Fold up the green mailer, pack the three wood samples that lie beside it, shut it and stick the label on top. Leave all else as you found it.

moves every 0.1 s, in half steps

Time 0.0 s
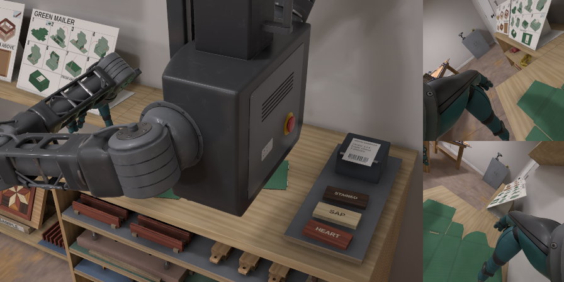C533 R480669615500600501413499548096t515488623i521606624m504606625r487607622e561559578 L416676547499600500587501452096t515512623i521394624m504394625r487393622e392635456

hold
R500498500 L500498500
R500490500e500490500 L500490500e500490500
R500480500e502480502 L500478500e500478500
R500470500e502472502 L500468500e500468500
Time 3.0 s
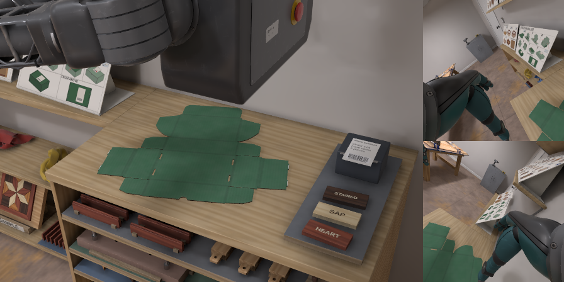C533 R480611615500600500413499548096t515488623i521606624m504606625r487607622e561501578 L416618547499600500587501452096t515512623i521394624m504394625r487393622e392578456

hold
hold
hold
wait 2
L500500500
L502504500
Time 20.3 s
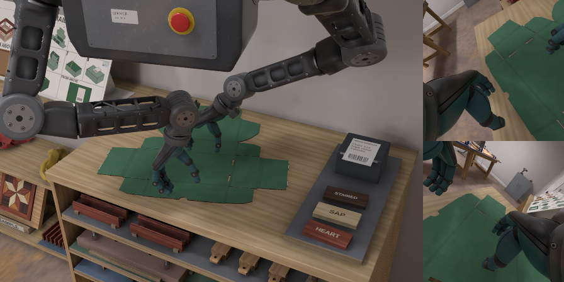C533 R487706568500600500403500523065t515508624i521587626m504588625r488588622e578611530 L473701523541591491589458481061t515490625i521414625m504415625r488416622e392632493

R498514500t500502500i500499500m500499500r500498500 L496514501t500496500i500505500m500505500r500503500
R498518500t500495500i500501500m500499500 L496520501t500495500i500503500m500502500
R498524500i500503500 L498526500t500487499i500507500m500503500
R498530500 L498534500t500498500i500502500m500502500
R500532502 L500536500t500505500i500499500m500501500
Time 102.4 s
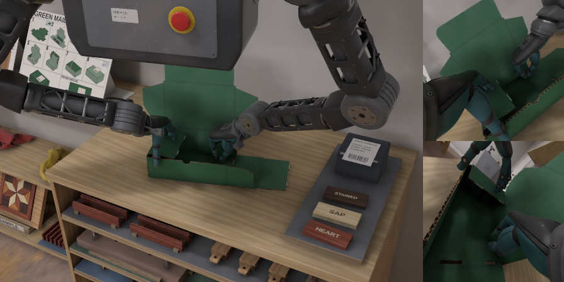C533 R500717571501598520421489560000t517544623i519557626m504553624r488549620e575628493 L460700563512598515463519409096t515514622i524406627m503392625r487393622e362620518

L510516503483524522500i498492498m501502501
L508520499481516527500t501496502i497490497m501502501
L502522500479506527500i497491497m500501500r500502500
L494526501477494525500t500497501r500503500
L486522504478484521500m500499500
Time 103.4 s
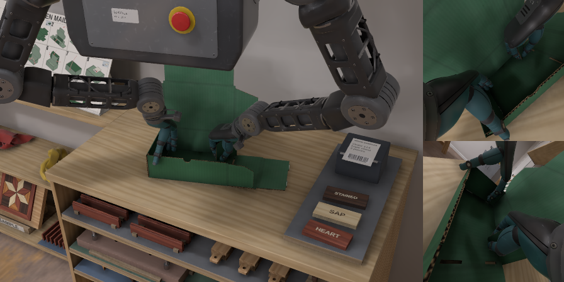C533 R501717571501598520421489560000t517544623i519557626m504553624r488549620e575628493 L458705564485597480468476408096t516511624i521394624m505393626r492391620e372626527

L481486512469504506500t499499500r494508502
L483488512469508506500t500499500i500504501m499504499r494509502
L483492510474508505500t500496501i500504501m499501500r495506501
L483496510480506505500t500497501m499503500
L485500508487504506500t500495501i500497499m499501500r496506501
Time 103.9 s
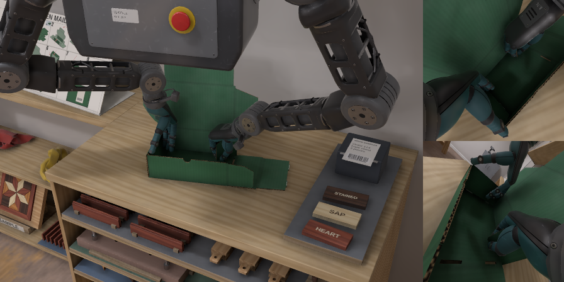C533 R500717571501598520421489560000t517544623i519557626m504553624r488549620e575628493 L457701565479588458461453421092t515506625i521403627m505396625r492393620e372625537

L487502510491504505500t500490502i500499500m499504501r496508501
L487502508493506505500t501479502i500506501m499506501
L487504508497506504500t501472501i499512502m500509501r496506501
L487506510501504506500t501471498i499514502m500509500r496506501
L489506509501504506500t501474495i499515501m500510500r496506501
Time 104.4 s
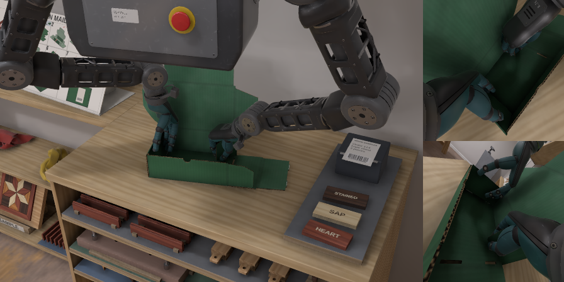C533 R500717571501598520421489560000t517544623i519557626m504553624r488549620e575628493 L456701567474586456455449427051t516476626i520414629m505406626r492399621e374625540

L489504507t499519498i501501497m499508499r498517501
L487502506t499534499i501487496m499496499r497506501
L486502504501498504500t499531500
Lr496504501
Li500497500r495504501
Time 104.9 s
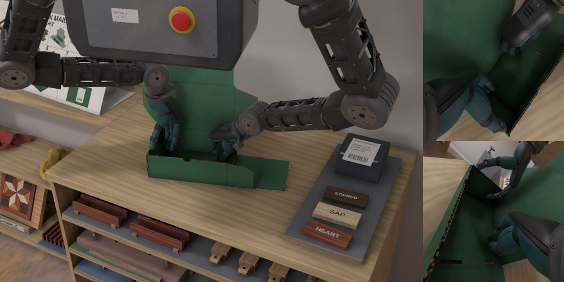C533 R500717571501598520421489560000t517544623i519557626m504553624r488549620e575628493 L456701568473586456454448428079t515500625i521406625m505406625r492404621e374625541

L486506502
L482510504502492504500r494504500
L481516507501490504500r494504500
L480522505501492506500
L482526502501494506500r493502501
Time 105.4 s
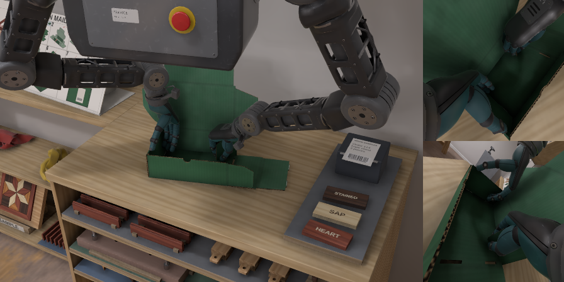C533 R500717571501598520421489560000t517544623i519557626m504553624r488549620e575628493 L457703569474586456456449426081t515501624i521405626m504405625r491408621e375625541

L482528498r493500501
L481532496499494504500r492498501
L479536495t500493501r492496501
L479536491t500491502i500501500m500501500r498501500
Lt501485502i500504500m500503500r501501500
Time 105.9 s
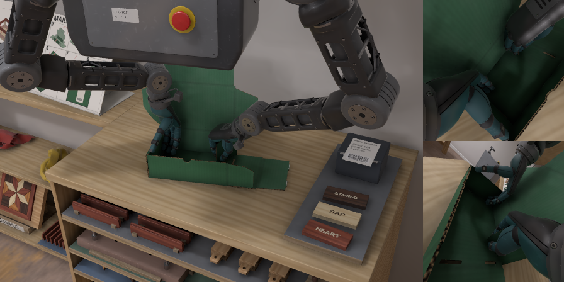C533 R500717571501598520421489560000t517544623i519557626m504553624r488549620e575628493 L457706570474585454458447427092t514512622i521405626m504405625r486409622e378627541

L476528487t501483503
L480526486
L484526484
hold
hold
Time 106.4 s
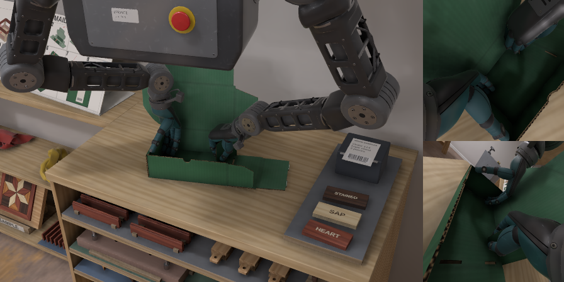C533 R500717571501598520421489560000t517544623i519557626m504553624r488549620e575628493 L457707570473584452459445427090t514514622i521409625m504408625r488410622e379627541

L484512484
L486500484
L488492485508500497500
L489486491t501488502i500499500m500499500
L487482496506502497500t501492501
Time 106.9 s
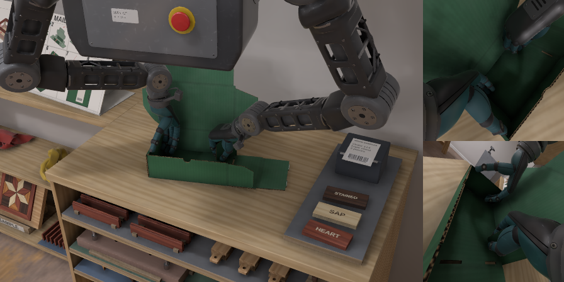C533 R500717571501598520421489560000t517544623i519557626m504553624r488549620e575628493 L457704569473584454458446427079t514502624i521409626m504408625r488408622e377626541

L486482500506504499500t501497500i500498500
Lt500499500m500499500r499497500
L490496501502500502500t500503500i500497500m500498500
Li500498500r498498500
Lr497499500
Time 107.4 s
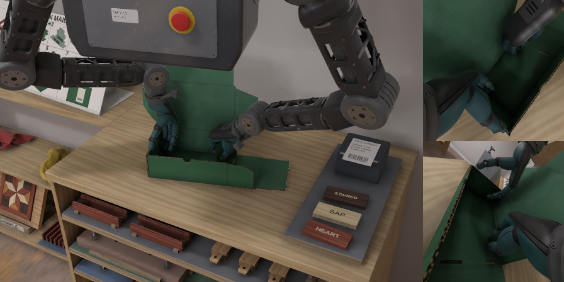C533 R500717571501598520421489560000t517544623i519557626m504553624r488549620e575628493 L456701568472585456456448427081t515501625i521405626m504405625r489404622e375625541

hold
L498500500500500500500
Lr496500499
L496500501
hold
hold
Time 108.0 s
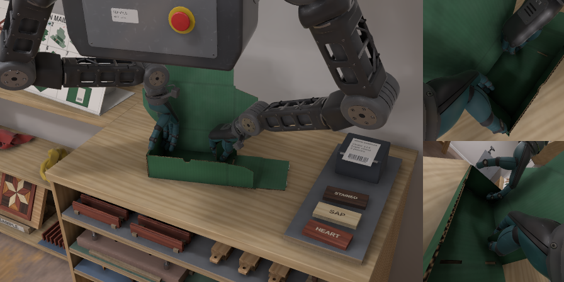C533 R500717571501598520421489560000t517544623i519557626m504553624r488549620e575628493 L456701568472585455455447428081t515501625i521405626m504405625r487404621e375625541

L489500505502496504500
L485500508504496503500r499501501
hold
Lr497502501
hold
R509538489 Lr496502500
L488502504502496504500
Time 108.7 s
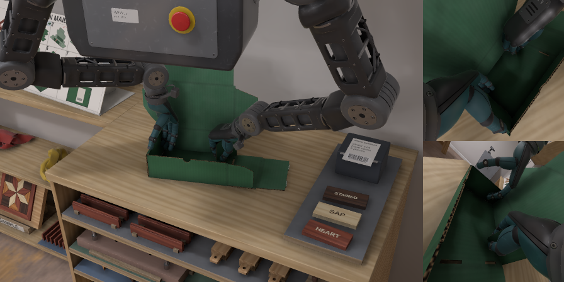C533 R500717571501598520421488560000t517544623i519557626m504553624r488549620e575628493 L455701568472586456456448427081t515501625i521405626m504405625r489404622e374625541

L486508504502488504500r495503500
L484514502502482504500
L482518502501486504500
L480524501r494502501
L478530499
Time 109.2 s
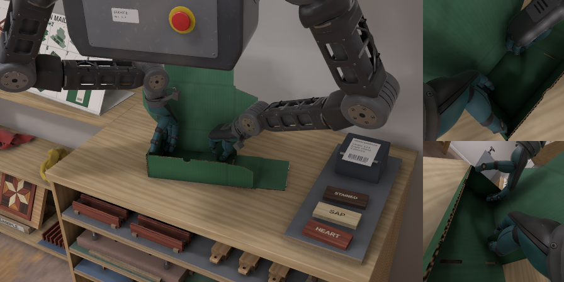C533 R500717571501598520421488560000t517544623i519557626m504553624r488549620e575628493 L456704569476586455460449424082t515503625i521405626m504405625r489406621e375626539

L478532499r493500501
L477536497t500497500
L475536493t500493501r493497501
L473532491t500489502r493497501
Lt500486502r493496500
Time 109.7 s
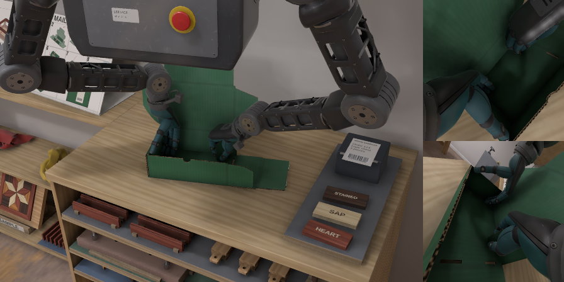C533 R500717571501598520421488560000t517544623i519557626m504553624r488549620e575628493 L457707570475585453461447425091t515512623i521405626m504405625r488408622e378627540

L474526489t500483502
L476526489t500481502r493495500
Lt501479502r493495500
Lt502477502r493495500
Lt502476502
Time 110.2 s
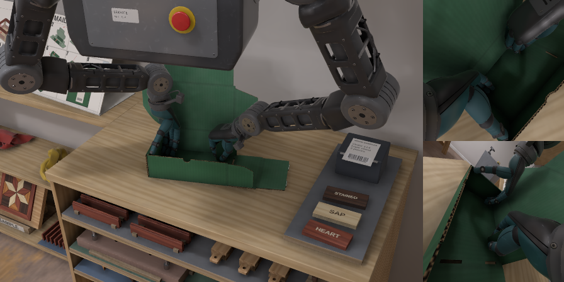C533 R500717571501598520421488560000t517544623i519557626m504553624r488549620e575628493 L457707569474584452461446425090t513510623i521405626m504405625r487405622e378627540

Lt503475501
Lt503473501r494496499
R509536489t500509497i501492497m500498499 L477514493508500501500t504472501
R509534489t500501500i500499500m500499500r500501500 L481498492508506499500t504471500
R507530489t500498500i500502500m500502500r500502500 L487484496508512499500r495499500
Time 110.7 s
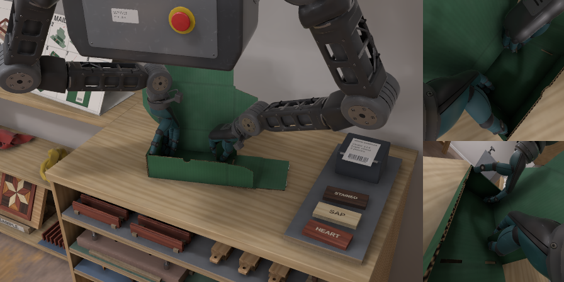C533 R501717571501598520421489560000t517544623i519558626m504554625r489550620e575628493 L456705568472584453458445428079t516499624i521405626m504405625r485398621e377627540

R507522489t500495500i500504500m500504500r500504500 L494472499510518499500t502476499r496503501
R507516491t500498500i500501500m500501500r500502500 L500470500512512496500t499503500i500502500m500502500r500508501
R505506493494502497500t500496501i500502500m500502500r500503500 L504478499515496494500t498515501r501509501
R503494494493506495500t499489502i501506500m500507501r500509501 L508488501519482493500t498513501i500504500m500504500r502511500
R501478494491512495500t498486502i501506499r499512501 L512494500521478493500r502509500
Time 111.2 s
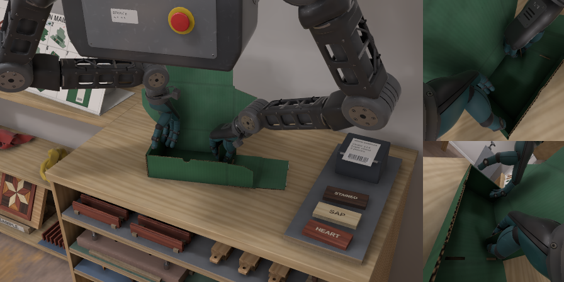C533 R502716569504599516423493563012t517535624i519564626m504560625r489558621e576628492 L458699569475590464457457421072t515496625i521409626m504408625r485410622e374625539

R499462494489514495500t498488501i502506500m500508501r499511501 L514498502521484489500t499500500i500503500m500503500r502505500
R503454494489516495500t499494500i501502500m500505500r499508501 L515504504524496485500t500499500i500502500m500502500r502500500
R503450492491520495500t499498500i501500500r500503500 L517510504526506483500t500498500i500501500m500501500r501499500
R504446487492528499500r500501500 L518518500526510483500t500490500i500505500m500503500
R508450485492534501500t500501500i501498500m500499500r500499500 L518526502528510482500t500497500i500502500m500501500r500501500
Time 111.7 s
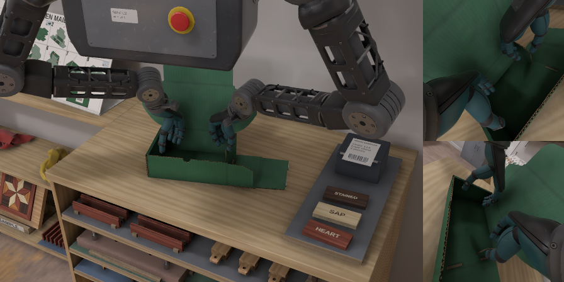C533 R502702566508600506437501578025t515527624i521567626m504567625r488567621e575629485 L463702570490598486452482414062t515490625i521413626m504412625r488412622e371625532

R510460481492534501500 L516530500528510480500t500490500i500506500m500504500
R509474475494534501500t500504500i500498500r500498500 L514534498522512483500t500503500i500500499m500502500e496500482
R510488470496536502500t501508498i500496498m500498499 L510540497513512490500i500499500m500501500e505504493
R514498464498538502500t500503499i500497499r500498500 L508544497507510495500i500498500e512508496
R515500458500538502500t500507498i500495499m500497499 L506544497504506498500
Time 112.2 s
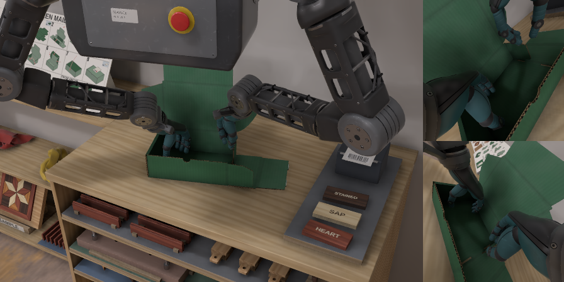C533 R505697558507600499467503594015t516533623i521562624m504564624r488564621e571630471 L466712571499600501443500418063t515492625i521414625m504414625r488413622e371626528

R516500454500536502500t499498501i500502501m500501501r500498500 L504534499500504500500
R520500449500536502500t500505499i500499500m500499500
R519500447500536502500t500497501i500501501m500501501r500497500
R521502443500538502500t501505498i500496499m500498499r500498500
R523504441500534502500t500500501i500497500m500496500r500497500
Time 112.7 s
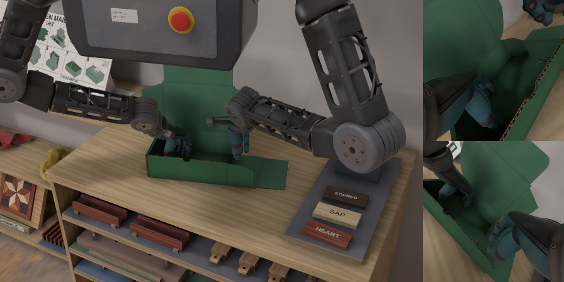C533 R510697543503600497500503600010t516536623i521560625m504563625r488561621e564627452 L467715571499600500441500419063t515492625i521414625m504414625r488413622e373627528

R524504438500528502500e494472440
R525508440500520500500i500498501m500496501r500497500e506470451
R521512447t500499500i500501500m500501500 Lm500500501
R515512462t500507498i500496499m500498499
R508508483t500502500i500498500m500499500
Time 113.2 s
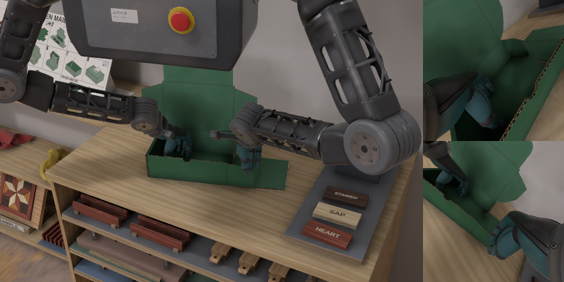C533 R515699530502600497512502599005t515538623i521557625m504559625r488558621e566620440 L467715571499600501442500419063t515492625i521414625m504414625r488413622e373627528

Rt501509497i499494498m500496499
Rt502514495i499491497m500495498
R500500500t500499500i500500501m501500500
Rt500496502i500501501m500502501
Rt499492503i500502501m500503502
